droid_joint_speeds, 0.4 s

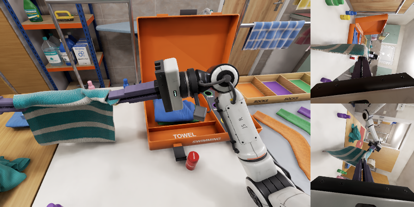R joints 36 12 -20 112 -98 75 -126, 442 70 1036, 9 97 -22, -7 23 97, 5. L joints 20 46 21 94 120 -99 -128, 433 295 1036, 21 -95 -22, 30 -15 94, 4. Torso joints 293. Base. Head -5 42. Camera 153 -7 1268, 74 -7 -67, -9 -100 0

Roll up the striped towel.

[0.01, 0.09, -0.11, 0.12, -0.08, 0.10, 0.02, 1.00, -0.14, 0.06, 0.05, 0.15, -0.08, -0.08, -0.12, 1.00, -0.001, 0.000, 0.000, 0.000, 0.00, 0.00]
